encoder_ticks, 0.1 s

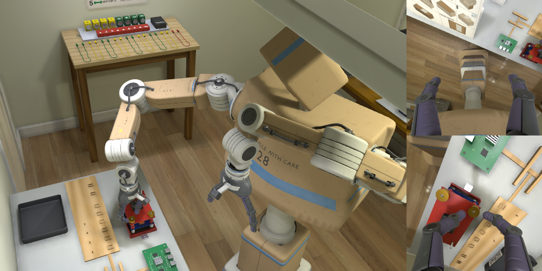R joints 67 62 -94 99 -68 -14 122, 319 -413 929, 0 0 -100, 100 6 0, 32, tips 0 -24 146, 0 24 147. L joints 129 -12 -95 91 -75 37 -74, 284 -21 1233, 0 0 -100, 0 -100 0, 126, tips 0 75 146, 0 -74 147. Torso joints 664. Base. Camera 925 390 2095, -60 -50 -62, -66 75 5
2816,2751,984,3178,1272,1889,3431,32,0,-24,146,0,24,147,3513,1912,965,3084,1198,2473,1211,126,0,75,146,0,-74,147,664,0,0,2048

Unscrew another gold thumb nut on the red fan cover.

2823,2743,940,3163,1316,1888,3421,32,0,-25,146,0,24,146,3515,1913,965,3082,1197,2476,1208,126,0,75,146,0,-74,147,662,0,0,2048
